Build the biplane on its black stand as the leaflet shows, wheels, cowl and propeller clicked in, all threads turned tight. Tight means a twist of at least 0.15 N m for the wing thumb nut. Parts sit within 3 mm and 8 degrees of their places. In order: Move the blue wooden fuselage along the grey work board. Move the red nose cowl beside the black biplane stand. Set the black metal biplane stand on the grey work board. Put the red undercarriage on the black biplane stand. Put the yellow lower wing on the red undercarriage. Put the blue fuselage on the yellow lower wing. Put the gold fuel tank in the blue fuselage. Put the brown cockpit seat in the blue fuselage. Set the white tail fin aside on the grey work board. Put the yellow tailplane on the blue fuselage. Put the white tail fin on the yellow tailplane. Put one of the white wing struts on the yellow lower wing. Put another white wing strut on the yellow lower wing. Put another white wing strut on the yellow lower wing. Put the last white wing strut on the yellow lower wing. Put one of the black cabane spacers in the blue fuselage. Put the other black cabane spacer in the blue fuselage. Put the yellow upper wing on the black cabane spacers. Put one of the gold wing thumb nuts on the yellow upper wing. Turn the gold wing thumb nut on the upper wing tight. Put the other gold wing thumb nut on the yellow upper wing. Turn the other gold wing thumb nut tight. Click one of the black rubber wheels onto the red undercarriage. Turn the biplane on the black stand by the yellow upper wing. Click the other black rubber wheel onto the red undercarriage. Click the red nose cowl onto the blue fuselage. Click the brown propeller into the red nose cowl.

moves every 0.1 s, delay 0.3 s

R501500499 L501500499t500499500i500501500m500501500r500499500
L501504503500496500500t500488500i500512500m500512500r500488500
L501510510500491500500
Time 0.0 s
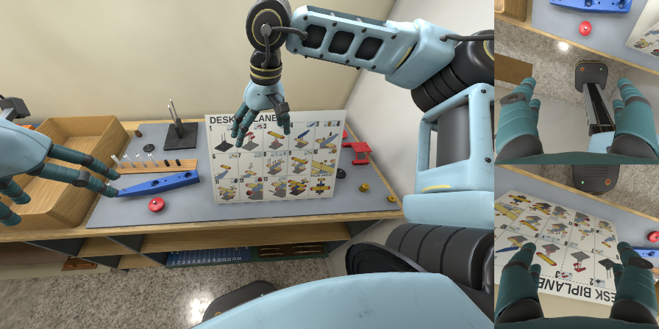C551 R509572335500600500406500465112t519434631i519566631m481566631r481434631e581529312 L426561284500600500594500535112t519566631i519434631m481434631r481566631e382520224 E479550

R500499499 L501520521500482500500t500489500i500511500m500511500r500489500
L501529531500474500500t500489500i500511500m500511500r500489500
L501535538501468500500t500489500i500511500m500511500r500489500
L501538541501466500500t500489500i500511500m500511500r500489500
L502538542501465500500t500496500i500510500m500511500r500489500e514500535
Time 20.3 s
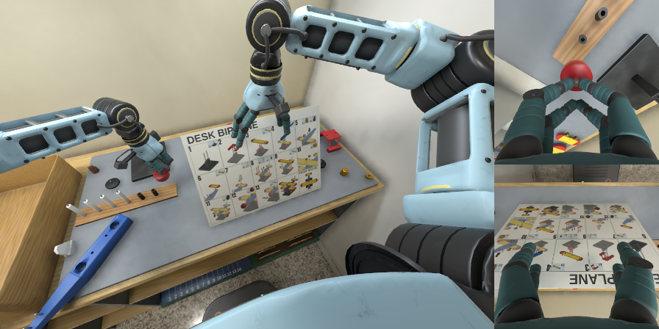C551 R509572335500600500406500465112t519434631i519566631m481566631r481434631e581529312 L430615347507599511412501548004t519509630i519489630m481495630r481505630e406544271 E479550

L499516501
hold
hold
L500500499
hold
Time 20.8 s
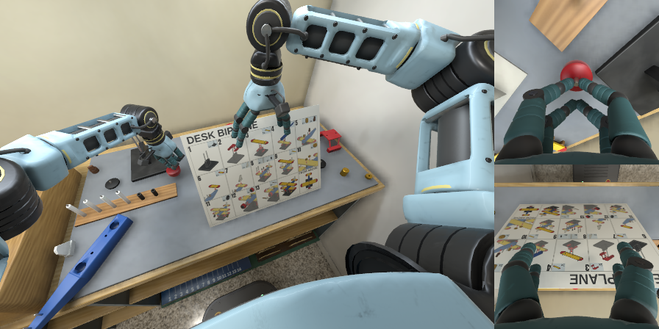C551 R509572335500600500406500465112t519434631i519566631m481566631r481434631e581529312 L431626355507599512409501542004t519509630i519489630m481495630r481505630e413551275 E479550

hold
hold
L500501497499500500500
L501503497
L501505497499500501500
L501505498
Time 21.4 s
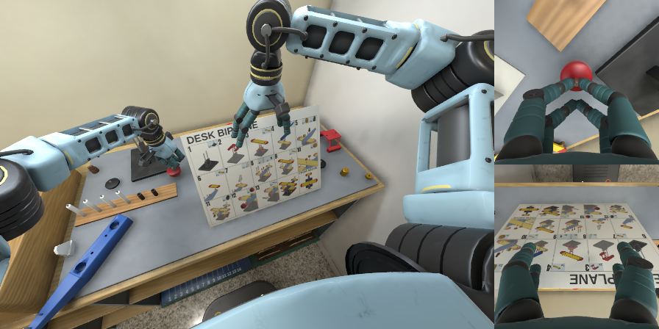C551 R509572335500600500406500465112t519434631i519566631m481566631r481434631e581529312 L431626355506599513409500542004t519509630i519489630m481495630r481505630e414551275 E479550

L500505498
L500504498500500500500
L500503498
L500503498
hold
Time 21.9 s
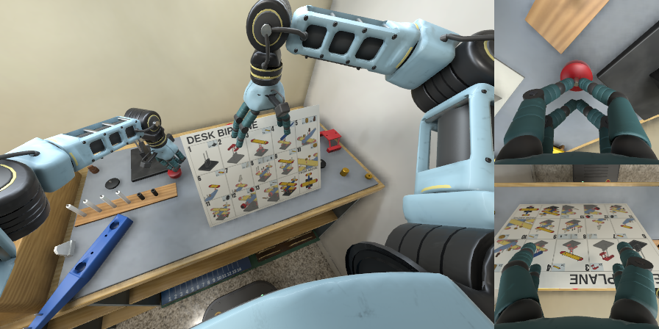C551 R509572335500600500406500465112t519434631i519566631m481566631r481434631e581529312 L432629354505599511409500542004t519509630i519489630m481495630r481505630e415553275 E479550

hold
hold
Lt500490496i500516493m500515493r500485493
Lt500497499i500506498m500505498r500495498
Lt500501500i500499500m500499500r500501500
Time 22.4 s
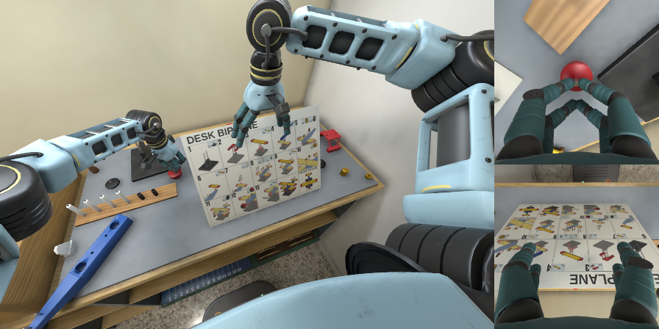C551 R509572335500600500406500465112t519434631i519566631m481566631r481434631e581529312 L432629355506599511409500542006t519510630i519489630m481494630r481506630e415553276 E479550

Lt500503500i500497500m500497500r500503500
Lt500505500i500495500m500495500r500505500
Lt500508500i500492500m500491500r500509500
Lt500509501i500491501m500491500r500509500
Lt500509501i500491501
Li500492501
Li500495501
Lt500496499i500508498m500507498r500493498
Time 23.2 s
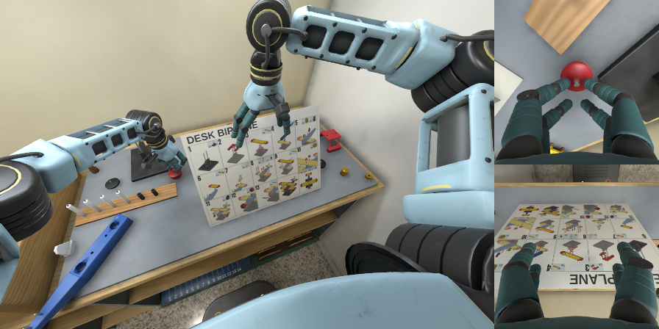C551 R509572335500600500406500465112t519434631i519566631m481566631r481434631e581529312 L432629355506599511409500542021t519518630i519481630m481484630r481516630e415553276 E479550

Lt500494499i500511498m500508498r500492498
hold
hold
L499489498
L499475498
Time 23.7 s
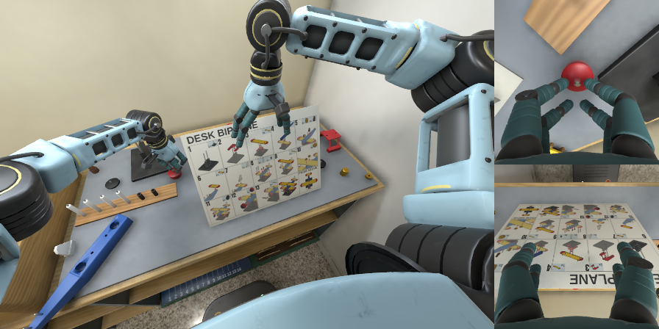C551 R509572335500600500406500465112t519434631i519566631m481566631r481434631e581529312 L432629355506599511409500542017t519516629i519483630m481489629r481511629e415553276 E479550

L499456498t500502502i500496502m500492503r500508503
L500444498
L500449498t500502501m500493502r500507502
L501469498
Lm500498500
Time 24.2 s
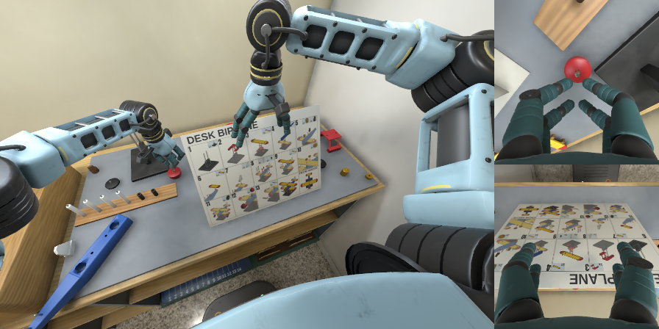C551 R509572335500600500406500465112t519434631i519566631m481566631r481434631e581529312 L432617354505599512409500542017t519517631i519484630m481486631r481514631e412546274 E479550

hold
hold
hold
L500487498
L500475498
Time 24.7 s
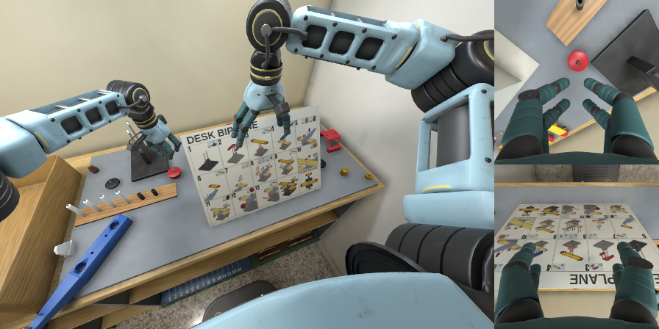C551 R509572335500600500406500465112t519434631i519566631m481566631r481434631e581529312 L432609354506599511409500542019t519518631i519482631m481482631r481518631e412543274 E479550

L500471498
L500475498
L500485498
hold
hold
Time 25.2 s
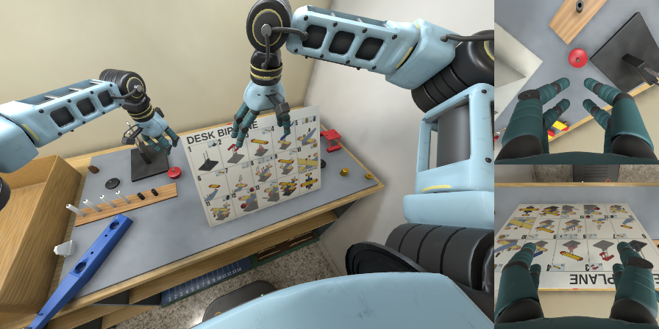C551 R509572335500600500406500465112t519434631i519566631m481566631r481434631e581529312 L432601354506599511409500542019t519518631i519482631m481482631r481518631e412539273 E479550

L500499499
hold
L500499498
hold
B498506504
B496517510
B493530517
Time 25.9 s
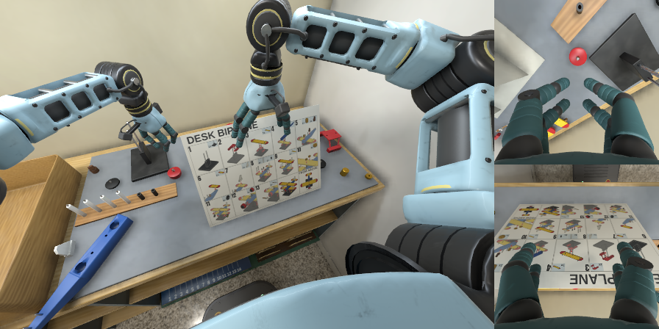C551 R509572335500600500406500465112t519434631i519566631m481566631r481434631e581529312 L432599354506599511409500542019t519518631i519482631m481482631r481518631e412538273 E479550

B490541524
B487549529
B485556533
B484560535
B483561536
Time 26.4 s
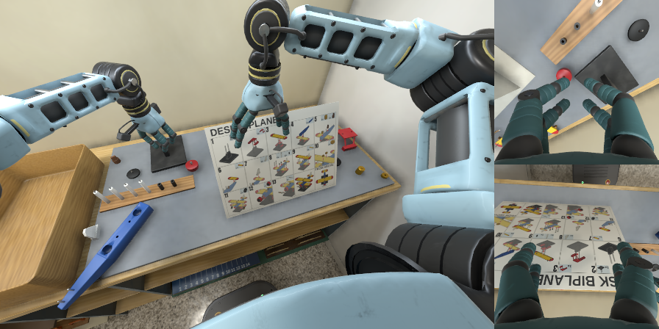C551 R508572334500600500406500465112t519434631i519566631m481566631r481434631e580528312 L431599354506599511409500542019t519518631i519482631m481482631r481518631e411538272 E479550

B483560536
B485557534
B487551530
B489543525
B491533519
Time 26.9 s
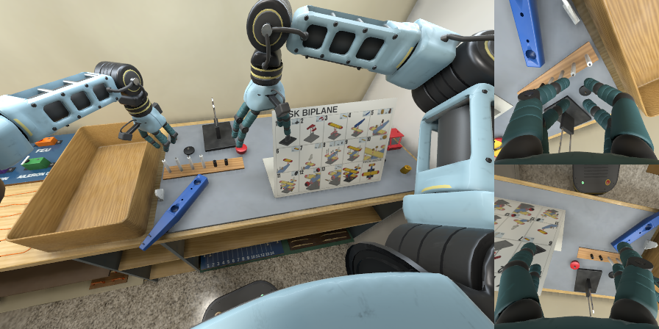C551 R509572335500600500406500465112t519434631i519566631m481566631r481434631e582529312 L432599354506599511409500542019t519518631i519482631m481482631r481518631e413538273 E479550

B495521513
B498509506
hold
hold
hold
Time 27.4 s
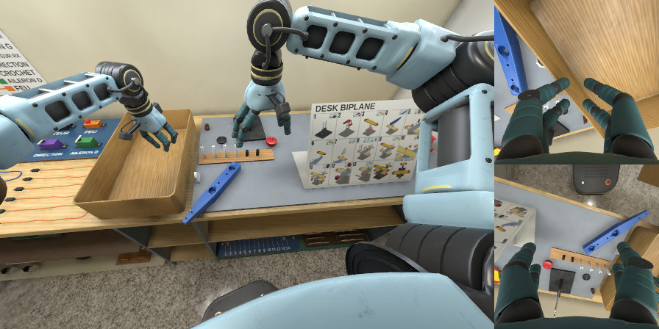C550 R510572336500600500406500465112t519434631i519566631m481566631r481434631e583529313 L433599355506599512409501542019t519518631i519482631m481482631r481518631e414538274 E479550

hold
hold
R498504509503501500500t500511500i500490500m500490500r500510500
R498511524507502501500t500512500i500488500m500488500r500512500
R497520542512504502500t500511500i500489500m500489500r500511500
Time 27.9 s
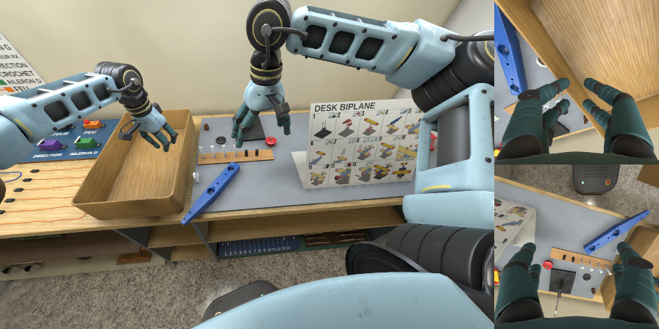C551 R509572335500600500406500465112t519434631i519566631m481566631r481434631e581529312 L432599354506599511409500542019t519518631i519482631m481482631r481518631e412538273 E479550

R495525554516505503500t500511499i500490499m500490499r500510499
R495528561518506504500t500511500i500489500m500489500r500511500
R494529564520506504500t500511500i500489500m500489500r500511500
R495529565520506504500t500512500i500489500m500489500r500511500
R494530565520505504500t500511500i500489500m500489500r500511500e486512508
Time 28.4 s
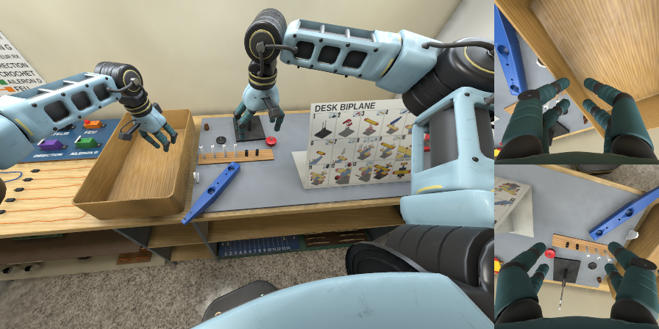C551 R507581354498599516404503471080t519453631i519549631m481549631r481451631e579532314 L432599354506599511409500542019t519518631i519482631m481482631r481518631e412538273 E479550

R495530565520505505500t500505500i500490500m500490500r500510500
R494530565521505506500t500504500i500496500m500496500r500504500
R495530565521505506500t500501500
R495530564520505506500t500507499i500492499m500492499r500508499
R495528558517504505500t500501500i500499500m500499500r500501500
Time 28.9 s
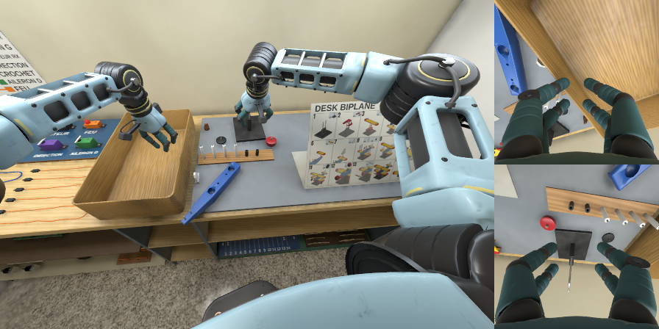C551 R505593380495591540402504479054t519465631i519536631m481536631r481464631e574537317 L432599354506599511409500542019t519518631i519482631m481482631r481518631e412538273 E479550

R495526548514503504500t500506499i500490498m500490498r500510498
R496522534509502503500t500497500i500501500m500501500r500499500
R497518522
R499511511503500501500
hold
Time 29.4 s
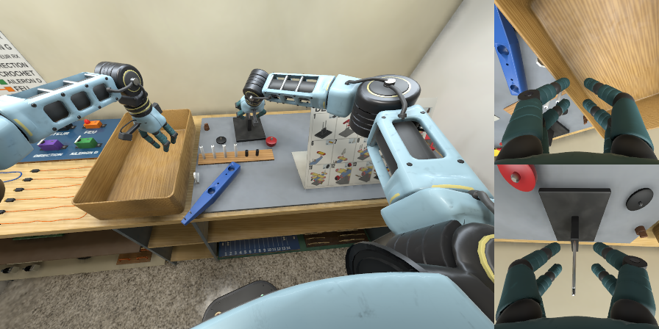C551 R503606406492579561401501486043t519471631i519530631m481530631r481470631e564546321 L432599354506599511409500542019t519518631i519482631m481482631r481518631e412538273 E479550

hold
hold
hold
hold
hold
R500498498
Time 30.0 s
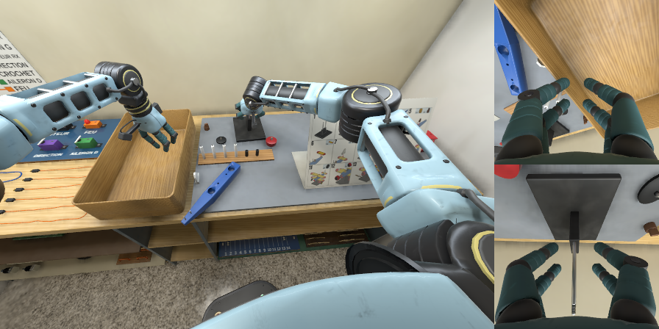C551 R503609411492576564401500486050t519467631i519533631m481533631r481467631e560550322 L432599354506599511409500542019t519518631i519482631m481482631r481518631e412538273 E479550

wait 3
R502508502
R502517506
R501525513
R499527517500500501500
R498523516
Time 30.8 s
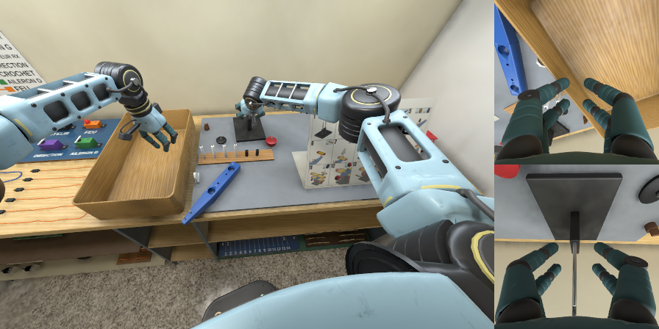C551 R503612412492577564401500486050t519467631i519533631m481533631r481467631e559552322 L432599354506599511409500542019t519518631i519482631m481482631r481518631e412538273 E479550

R498517512
R499509505
R500503501
hold
hold
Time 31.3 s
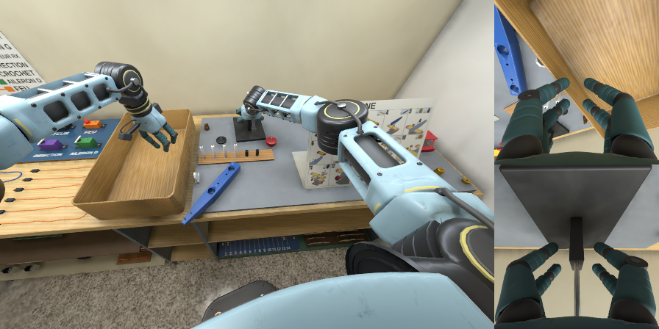C551 R503621419491577563401500486050t519467631i519533631m481533631r481467631e549559321 L432599354506599511409500542019t519518631i519482631m481482631r481518631e412538273 E479550

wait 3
R500498497
R500498496
hold
R501499497
hold
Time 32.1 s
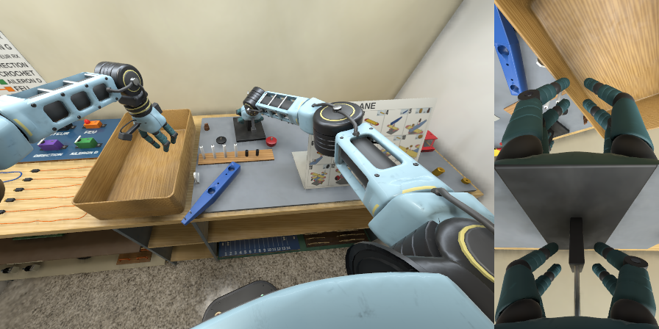C551 R503621419491577564401500486050t519467631i519533631m481533631r481467631e549560321 L432599354506599511409500542019t519518631i519482631m481482631r481518631e412538273 E479550

hold
Rt500506500i500494500m500494500r500506500
Rt500512500i500488500m500488500r500512500
Rt500512500i500488500m500488500r500512500
Rt500512500i500488500m500488500r500512500
Rt500512500i500488500m500488500r500512500
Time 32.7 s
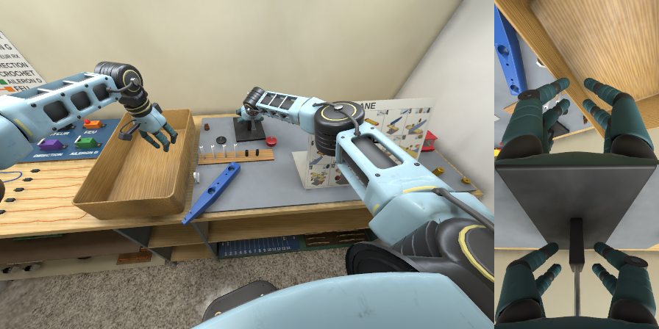C551 R503621419491577564401500486044t519470631i519530631m481530631r481470631e549559321 L432599354506599511409500542019t519518631i519482631m481482631r481518631e412538273 E479550

Rt500503499i500494498m500494498r500506498
Rt500514494i500477490m500477490r500523490
Rt500525486i500463476m500462476r500537476
Rt500532480i500455464m500455464r500545464
hold
